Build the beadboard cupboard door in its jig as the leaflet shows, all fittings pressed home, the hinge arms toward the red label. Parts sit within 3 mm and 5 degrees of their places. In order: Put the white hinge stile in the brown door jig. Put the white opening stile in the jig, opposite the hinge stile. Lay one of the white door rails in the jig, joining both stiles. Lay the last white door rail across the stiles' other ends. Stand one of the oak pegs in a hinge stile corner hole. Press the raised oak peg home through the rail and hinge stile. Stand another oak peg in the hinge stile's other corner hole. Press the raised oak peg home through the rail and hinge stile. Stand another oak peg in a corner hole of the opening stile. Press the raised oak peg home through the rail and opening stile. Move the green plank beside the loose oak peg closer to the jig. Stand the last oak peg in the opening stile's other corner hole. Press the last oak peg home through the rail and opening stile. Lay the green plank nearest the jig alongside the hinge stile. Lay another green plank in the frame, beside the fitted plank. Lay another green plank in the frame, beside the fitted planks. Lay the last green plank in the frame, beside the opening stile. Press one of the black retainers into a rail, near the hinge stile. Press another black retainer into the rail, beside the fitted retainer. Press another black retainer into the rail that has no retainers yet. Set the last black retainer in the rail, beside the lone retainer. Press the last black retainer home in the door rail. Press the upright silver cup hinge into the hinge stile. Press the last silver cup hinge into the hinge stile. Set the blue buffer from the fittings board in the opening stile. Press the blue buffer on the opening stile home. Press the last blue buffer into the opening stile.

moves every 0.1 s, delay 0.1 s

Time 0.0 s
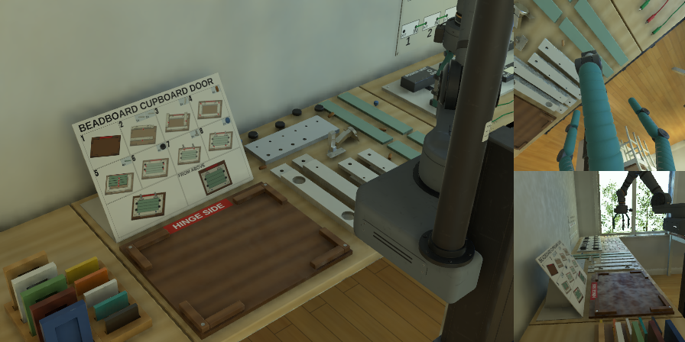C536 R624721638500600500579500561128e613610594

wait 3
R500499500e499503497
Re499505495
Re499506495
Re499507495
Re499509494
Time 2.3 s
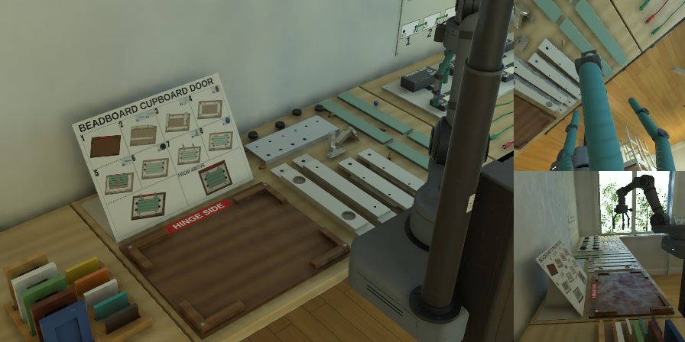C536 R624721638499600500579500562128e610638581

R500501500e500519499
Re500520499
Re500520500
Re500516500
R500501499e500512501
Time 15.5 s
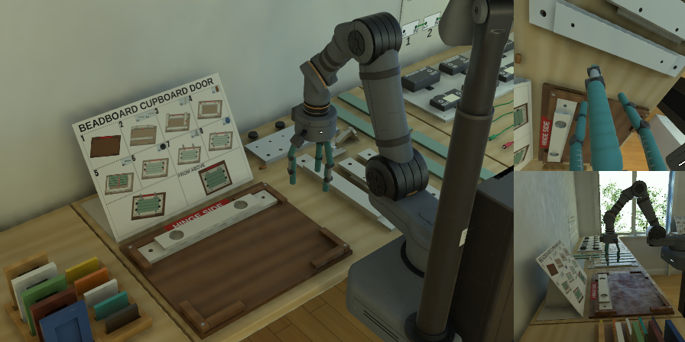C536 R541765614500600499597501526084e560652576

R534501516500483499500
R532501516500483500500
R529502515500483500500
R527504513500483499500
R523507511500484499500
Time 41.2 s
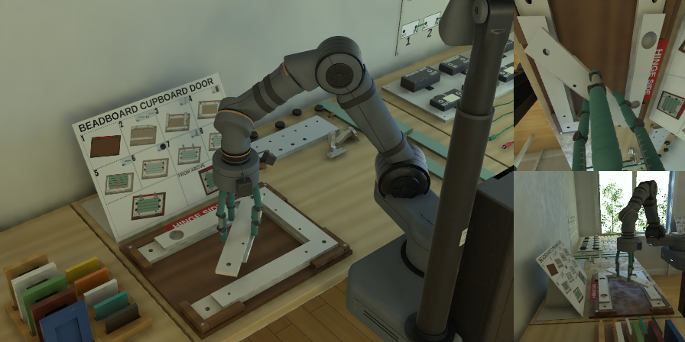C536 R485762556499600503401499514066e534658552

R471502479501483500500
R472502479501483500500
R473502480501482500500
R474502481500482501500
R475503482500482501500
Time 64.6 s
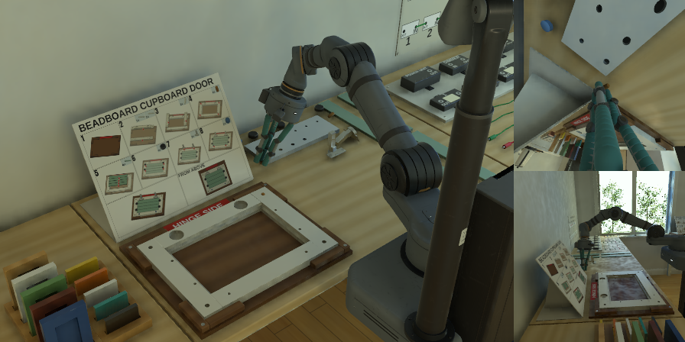C536 R505773645462591482581542540012e557678608

R537494469499511500500
R539497467498512500500
R539500467498512499500
R536504469498511499500
R530508474498510500500
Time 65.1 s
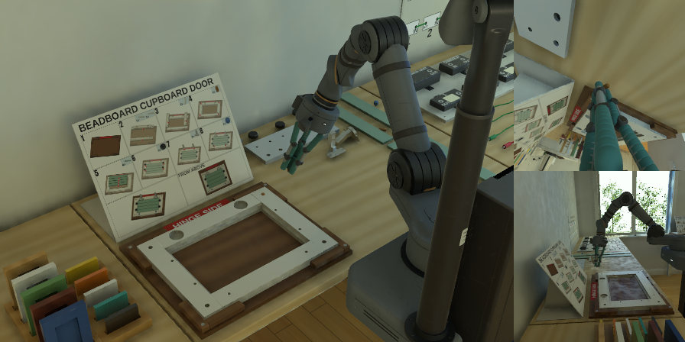C536 R527771627458591493589542518012e571660595

R519513484498507500500
R508516494
R501512499
hold
hold
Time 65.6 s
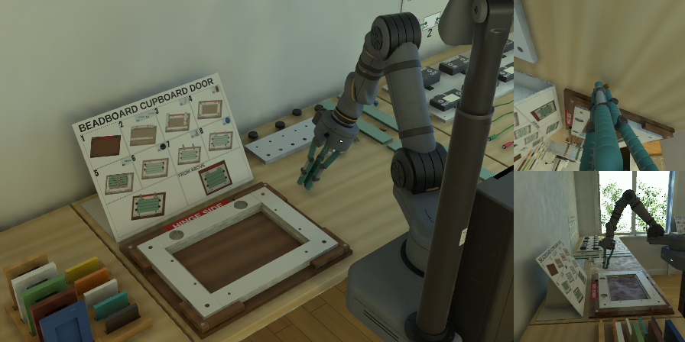C536 R532776623458591494590542511012e573660596

hold
hold
R500504500
R500507500
R500508500
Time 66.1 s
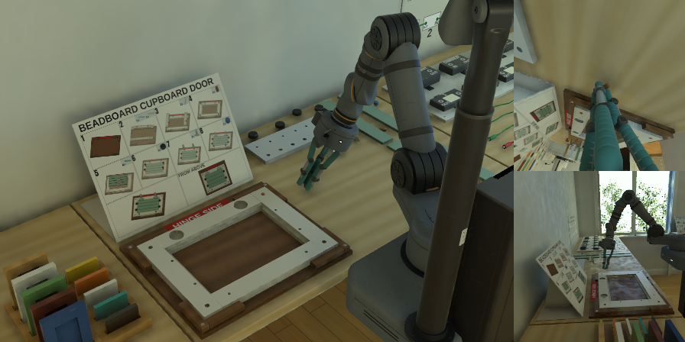C536 R532777622458591494590542512012e573661597

R500507499
R500504499
hold
hold
R500501500500500499510
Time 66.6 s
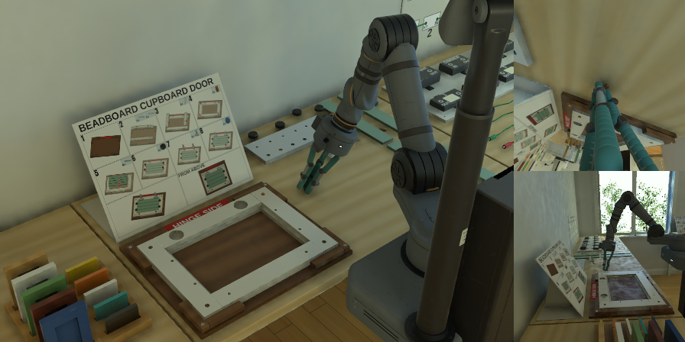C536 R532780622458591494590542512012e572662598

R500501500500500500509
R500501500500500500500
hold
R500496500
R500487500
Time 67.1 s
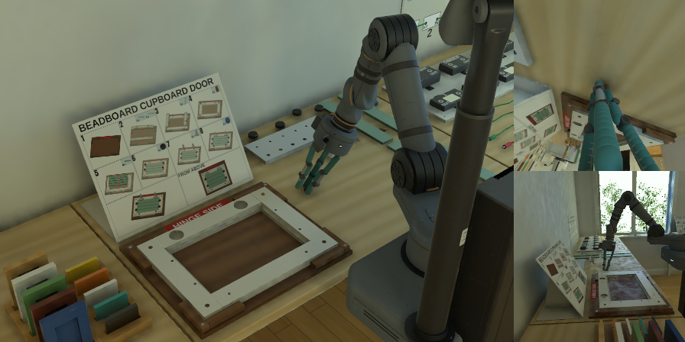C536 R532779622458591494590542512021e572662597

R499480500501500498500
R498480499501500493500
R497484499501500488500
R497490500502500485500
R497494500503500483500
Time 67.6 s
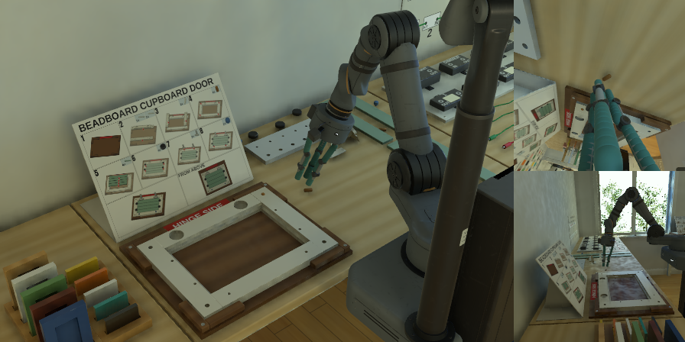C536 R531770622470595496594531512021e567656588

R497496500503501482500
R497500500503501481500
R497505500503500481500
R499510501503500486500
R500515501502500493500
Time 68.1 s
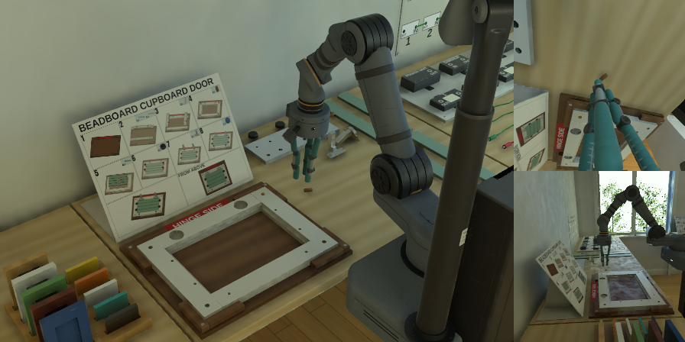C536 R530770622501600500599499513021e551658584

R501513501501500497500
R501507500
R499501499500500500500
hold
R500500500
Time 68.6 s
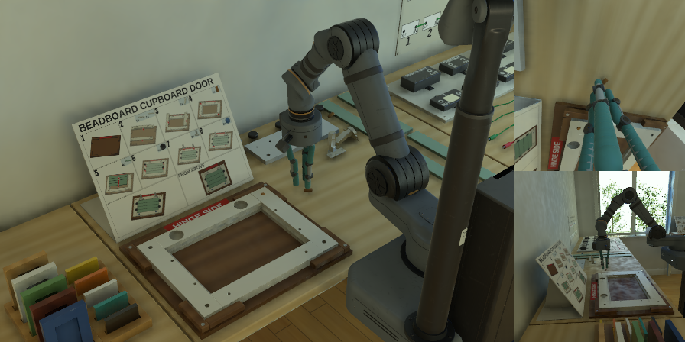C536 R530774622505600501599495513021e549660586

R500504500
R501510500
R501514499499500500500
R500514500
R500510500
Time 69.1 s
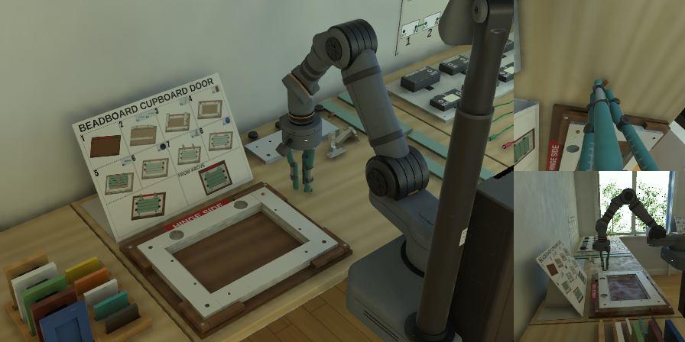C536 R530779621505600500599495513021e547662589

hold
hold
hold
hold
R501501500500500500488
hold
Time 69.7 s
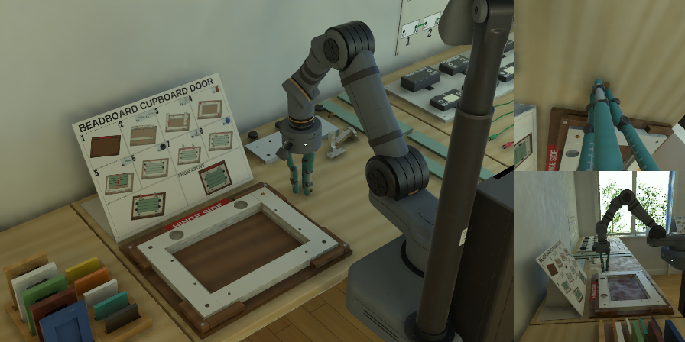C536 R530780622505600500599495513021e547663589

hold
hold
hold
hold
hold
R499500500500500500506
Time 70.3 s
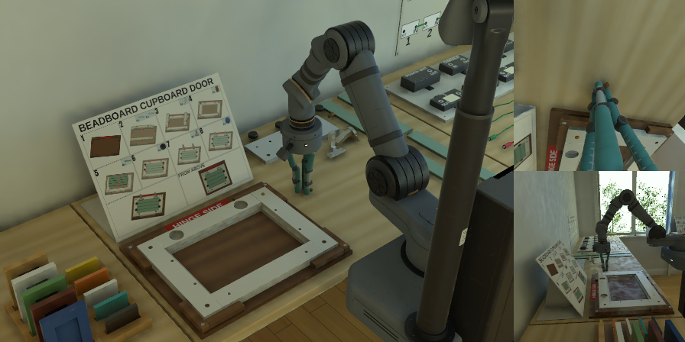C536 R530781622505600500599495513012e547663589

hold
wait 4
R500489500
R497479498500500502500
R487478491499500507500
R476482483497500513500
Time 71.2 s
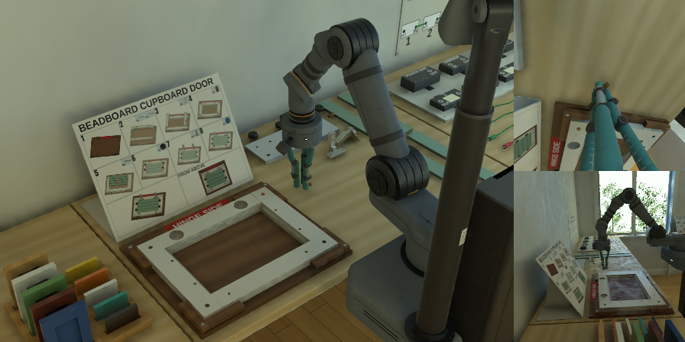C536 R528774620500600500599500513012e550659585

R467484477496500517500
R463485473496500518500
R458486470497500519500
R455488469497500520500
R454489468496500519500
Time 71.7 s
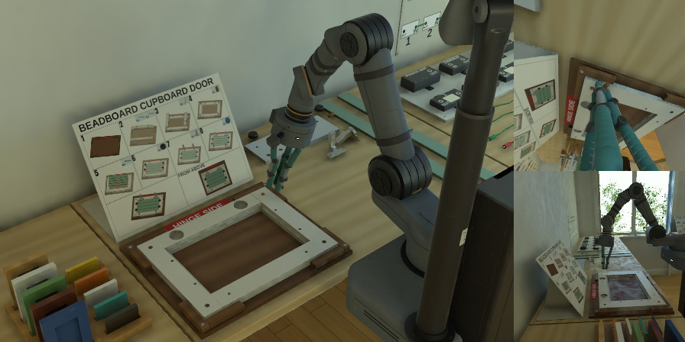C536 R507766606468595496594532512012e555653577

R454490467496500519500
R453490466497499519500e499502496
R453491467497499518500e495504497
R454493466496500518500
R453494466497500518500
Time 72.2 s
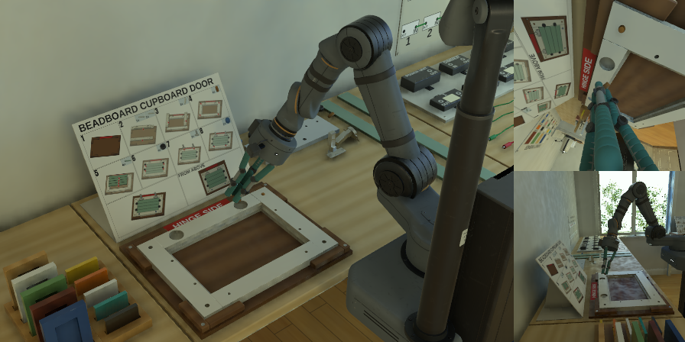C536 R481762588440579491579561509012e551654574

R453495467498500518500
R454497467497500518500
R454499468497500519500
R455500469498500519500
R457502470498500519500
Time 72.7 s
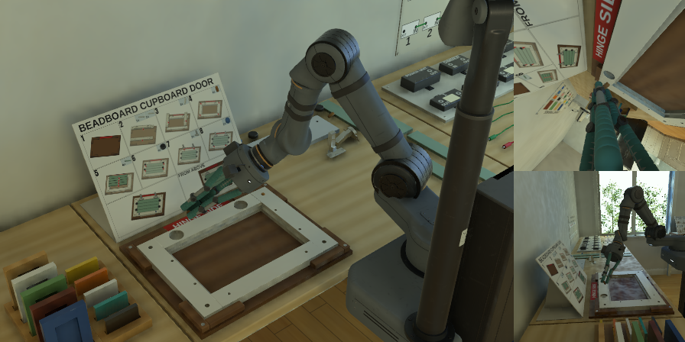C536 R456760571417555488555583507012e533663572

R461504472497501519500
R465507475497501519500
R471510479498500517500
R483515487499500511500
R494517495499500505500
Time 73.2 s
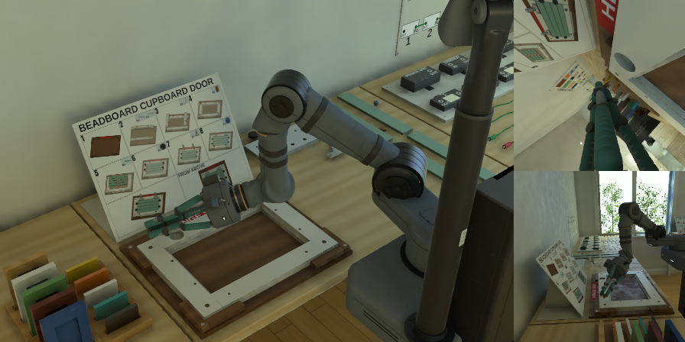C536 R439766559405527487527596504012e513685568

R499511499
hold
R500501500
hold
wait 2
R501502499501500500500
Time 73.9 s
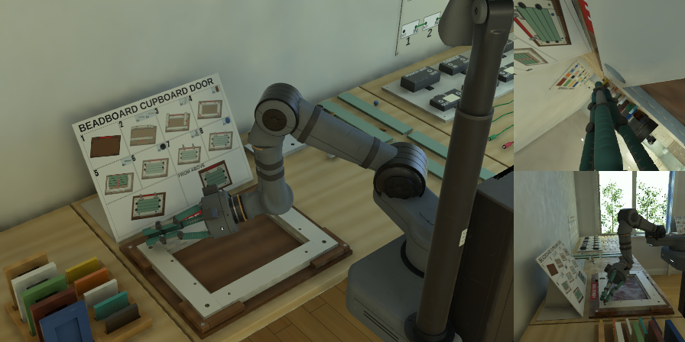C536 R439768559405527487527596504012e511689568

R502505499
R501506500501501501500
R500506500
R501506500500500500500
R501506500
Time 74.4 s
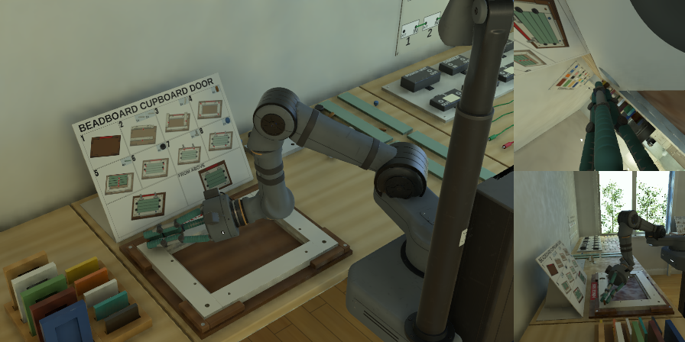C536 R439770559404526488526596505012e510692568

R501504500
hold
hold
R500500500500500500510
hold
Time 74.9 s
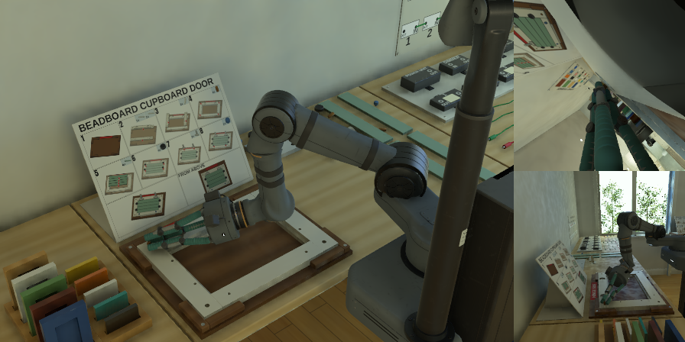C536 R439771559404526488526596505012e510693568

hold
hold
hold
hold
R500497500
R500489500500500499500
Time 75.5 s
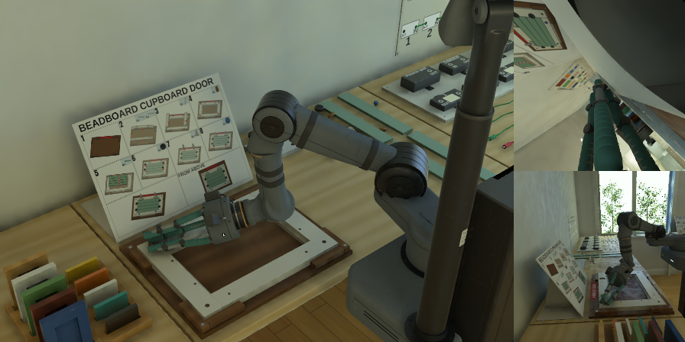C536 R439771559404526488526596505022e510693568

R499487500501500496478
R498493499502500489500
R498498499502500484500
R498500500502500482500
R499501500503500481500
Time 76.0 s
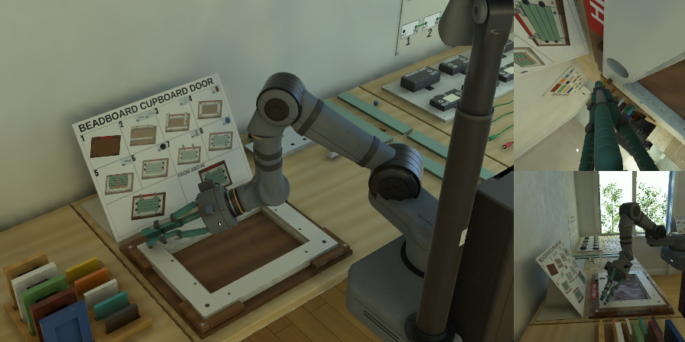C536 R439768559412546488545589507002e514676564

R499501500503501481500
R500502499503501481500
R500502499503500481500
R501501500503500483500
R501500501503500487500
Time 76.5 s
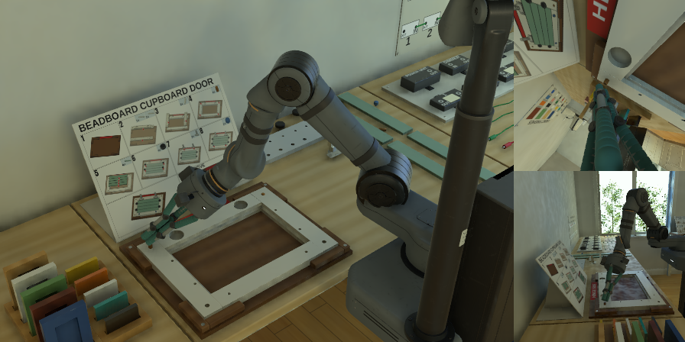C536 R438768558432573490572568510002e518664557

R501501501502501490500
R500501500501501492500
R499500500501500492500
R499500500501500491500
R500501500501501492500
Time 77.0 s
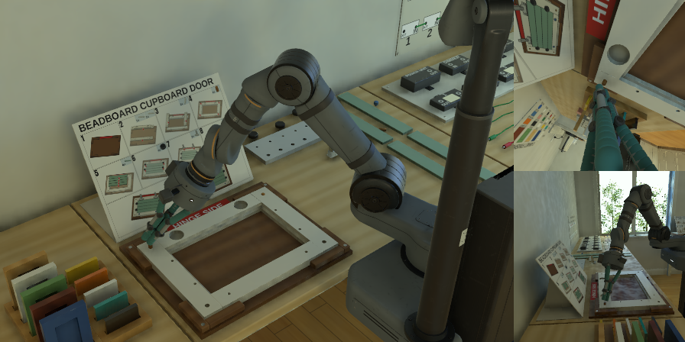C536 R438768558444582492582557512002e515662552

R501501500502501492500
R501501500502500491500
R501502500502500489500
R502502500502501487500
R502501501503501484500
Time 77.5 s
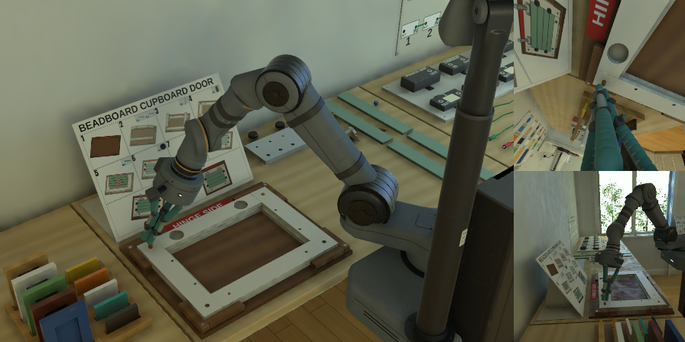C536 R438768558459591494590542513002e510664545

R502501501503500482500
R501501501504500481500
R501501501504501482500
R501500499503501483500
R501500499502500487500
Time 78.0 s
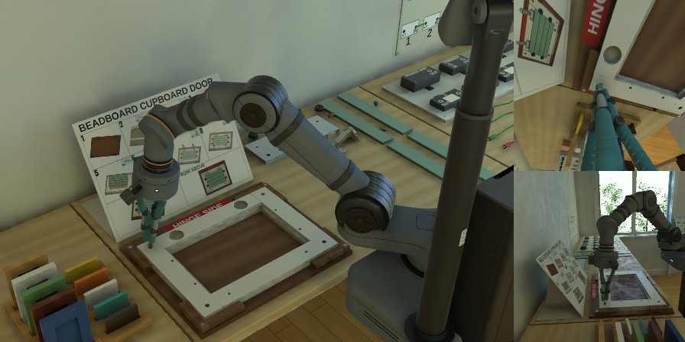C536 R439768559490600499599510513002e497676543

R501501499501500492500
hold
R500500499500499499500
R500500499
hold
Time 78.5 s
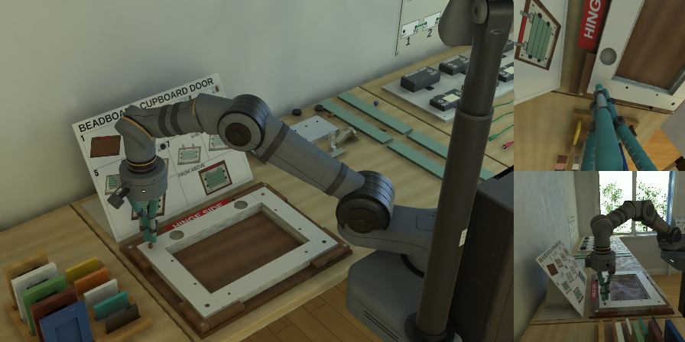C536 R439768558501600500599499513002e493682542

hold
R500501500
R498505499
R497509499499500501500
R498510499
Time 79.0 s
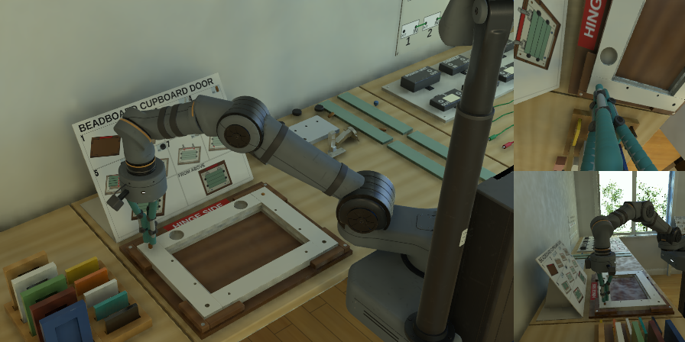C536 R438770558501600500599499513002e493683542

R499509500
R500509500
R500511500
R500513500
R500515499
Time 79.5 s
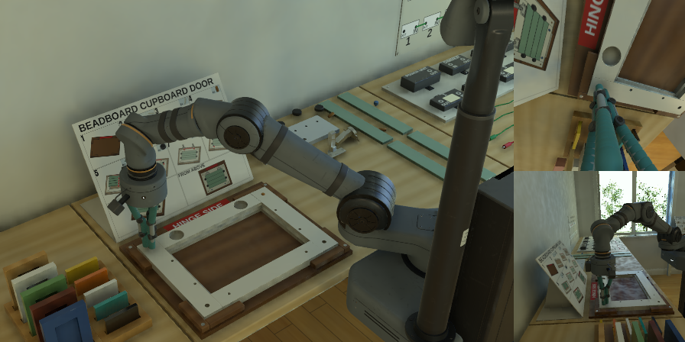C536 R438773558499600500599501513002e492684543

R500513499
hold
hold
R501506499
R501500499
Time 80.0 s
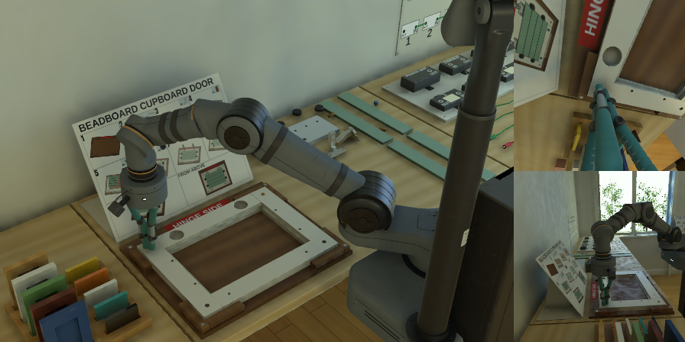C536 R438773558499600500599501513002e492684543

R501493499
R500485500
R500480500
R500481500
R500488500
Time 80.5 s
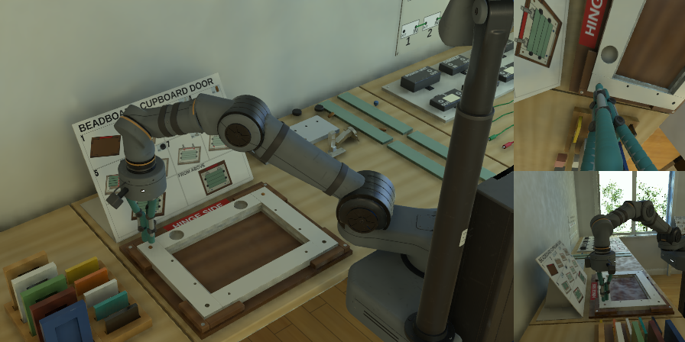C536 R438765558500600499599500513002e494681542

R501495500
R500499500
hold
hold
hold
B500493500
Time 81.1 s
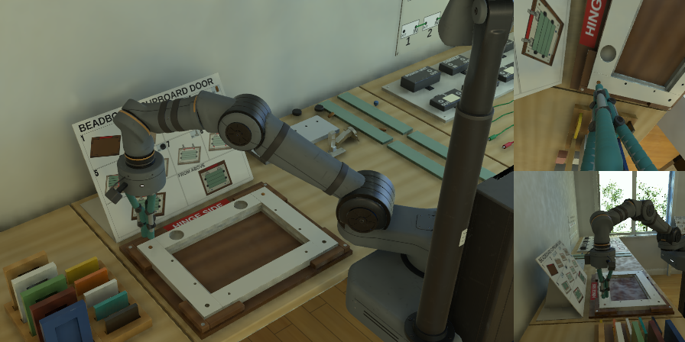C536 R438764558500600499599500513002e494681542

B500482500
B500469500
B500458500
B500449500
B499443500
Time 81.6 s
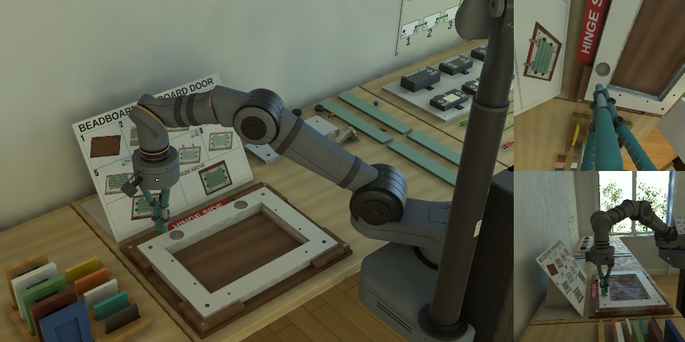C536 R452764569500600499599500513002e508681554

B499439500
B500437500
B500437500
B500441500
B500448500
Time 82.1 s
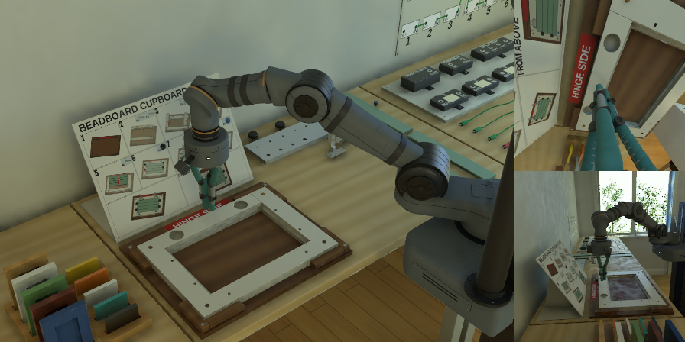C536 R477764588500600499599500513002e535681574

B499457500
B499467500
B500479500
B501491500
hold
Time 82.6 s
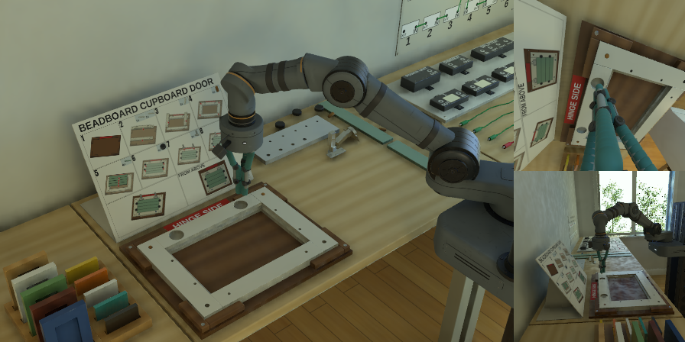C536 R492764599500600499599501513002e547681584

hold
hold
hold
hold
hold
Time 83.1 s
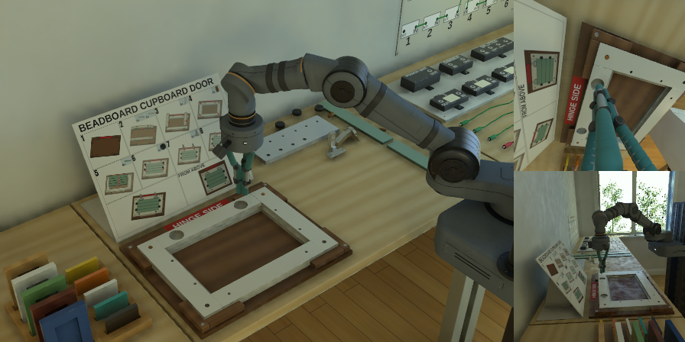C536 R491764599500600499599500513002e547681584

hold
R511499511499499503526
R523498522498498505500
R534495532497498506500
R537495535497498507500
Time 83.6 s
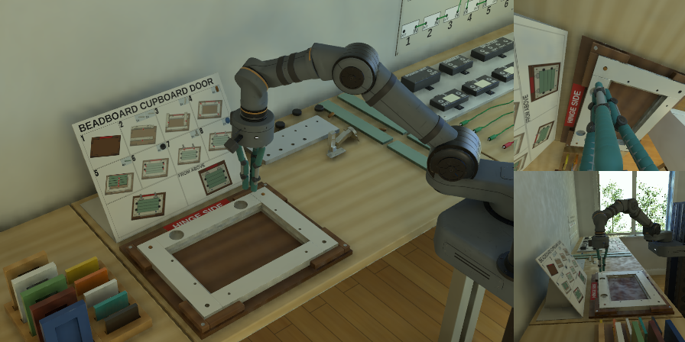C536 R502763609492600497598508516023e556671589

R539495538498498506500
R540495537498497505500
R540495537497497505500
R539495537497498505500
R539495538498498505500
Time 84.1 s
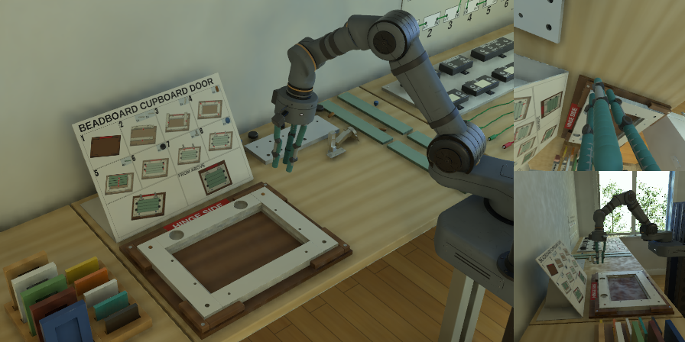C536 R522761627482598493596519519028e576660602

R539496538498498505500
R540496538498498504500
R540497538498498504500
R539497537498498505500
R539498537498498505500
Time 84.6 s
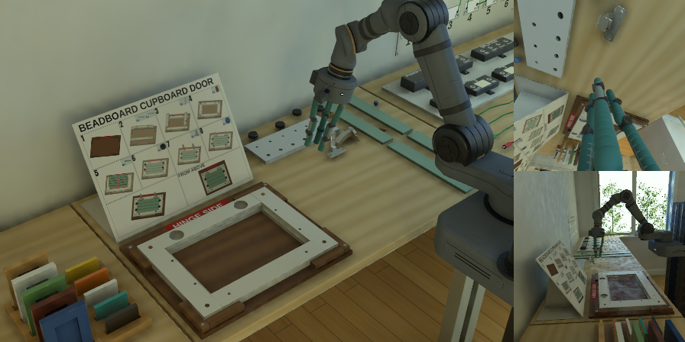C536 R544759648472596489593529522028e593657615

R539499537499498505500
R540500538499498505500
R540501538499498505500
R539502537498498505500
R538503537498498505500
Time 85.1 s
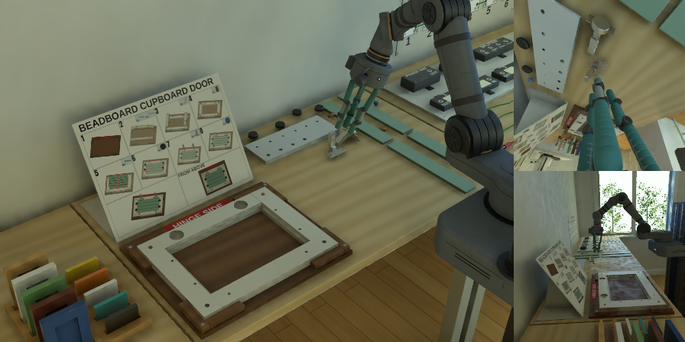C536 R566758668464592485589539525028e610661631

R539504537499498505500
R539506537499498506500
R539509537499498506500
R538512537499498506500
R537515535499498507500
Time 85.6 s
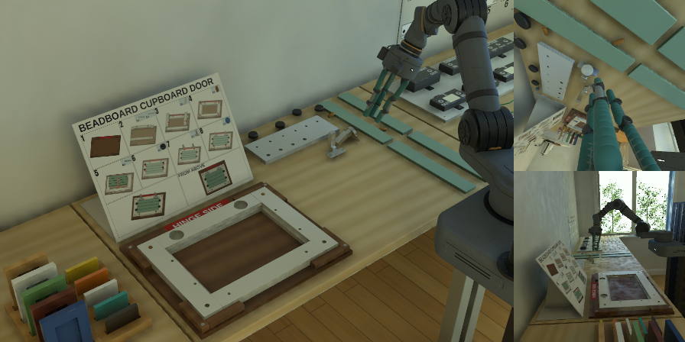C536 R589763690454586481582550528028e627672649

R533518532499498507500
R527521527500498507500
R512521515
R499518504
R494510498
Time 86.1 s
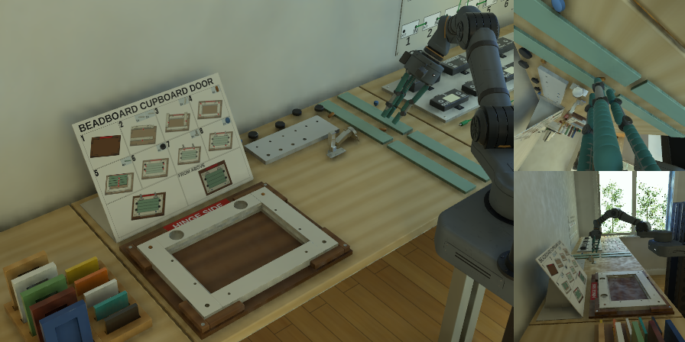C536 R598773699447582479577557530028e637688661

R498503499500501500500
hold
hold
R496506500501501499500
R493512499502502499500
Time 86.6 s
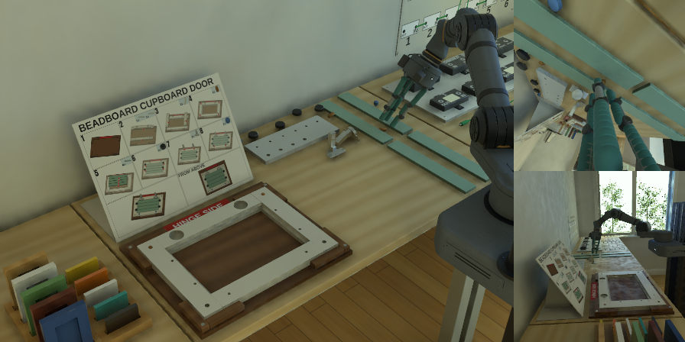C536 R597774699448583480577556529028e637688661

R492513498
R495511498
R497507499
hold
hold
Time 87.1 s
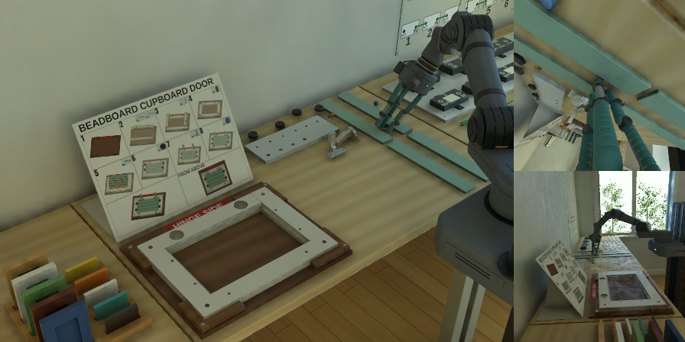C536 R595778698447583481578556529028e635688661

R499503500500500500481
hold
hold
hold
hold
